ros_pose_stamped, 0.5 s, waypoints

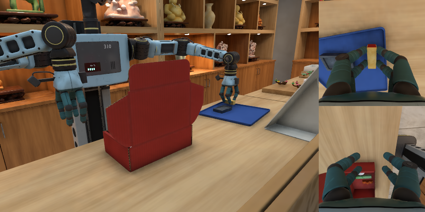R 433 -224 151, 0 0 -100, -100 0 0, 50, tips 18 -33 131, 19 33 131, -19 33 131, -19 -33 131. L 378 593 37, 0 0 -100, 0 100 0, 15, tips 18 15 131, 19 -16 131, -19 -15 131, -19 16 131. Base. Camera 1047 -365 342, -77 57 -28, 60 80 -4
right_pose: {position: {x: 0.4326, y: -0.2242, z: 0.1508}, orientation: {x: 0.708, y: -0.706, z: 0.001, w: 0.001}}
right_gripper: {position: 0.0500}
right_thumb: {thumb_x: 0.0181, thumb_y: -0.0332, thumb_z: 0.1308}
right_index: {index_x: 0.0186, index_y: 0.0329, index_z: 0.1309}
right_middle: {middle_x: -0.0186, middle_y: 0.0330, middle_z: 0.1313}
right_ring: {ring_x: -0.0186, ring_y: -0.0330, ring_z: 0.1313}
left_pose: {position: {x: 0.3780, y: 0.5926, z: 0.0371}, orientation: {x: -0.001, y: 1.000, z: 0.000, w: 0.000}}
left_gripper: {position: 0.0150}
left_thumb: {thumb_x: 0.0184, thumb_y: 0.0152, thumb_z: 0.1306}
left_index: {index_x: 0.0186, index_y: -0.0159, index_z: 0.1313}
left_middle: {middle_x: -0.0186, middle_y: -0.0152, middle_z: 0.1312}
left_ring: {ring_x: -0.0186, ring_y: 0.0161, ring_z: 0.1308}
base: {forward: 0.0000, left: 0.0000, turn_left: 0.000}

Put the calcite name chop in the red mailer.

right_pose: {position: {x: 0.4325, y: -0.2245, z: 0.1508}, orientation: {x: 0.708, y: -0.706, z: 0.000, w: 0.001}}
right_gripper: {position: 0.0501}
right_index: {index_x: 0.0186, index_y: 0.0326, index_z: 0.1306}
right_middle: {middle_x: -0.0186, middle_y: 0.0331, middle_z: 0.1313}
right_ring: {ring_x: -0.0186, ring_y: -0.0335, ring_z: 0.1310}
left_pose: {position: {x: 0.3782, y: 0.5922, z: 0.0978}, orientation: {x: -0.002, y: 1.000, z: -0.001, w: 0.000}}
left_gripper: {position: 0.0000}
left_thumb: {thumb_x: 0.0184, thumb_y: 0.0005, thumb_z: 0.1247}
left_index: {index_x: 0.0186, index_y: 0.0073, index_z: 0.1207}
left_middle: {middle_x: -0.0186, middle_y: 0.0074, middle_z: 0.1207}
left_ring: {ring_x: -0.0186, ring_y: -0.0044, ring_z: 0.1215}
base: {forward: 0.0000, left: -0.0001, turn_left: 0.000}
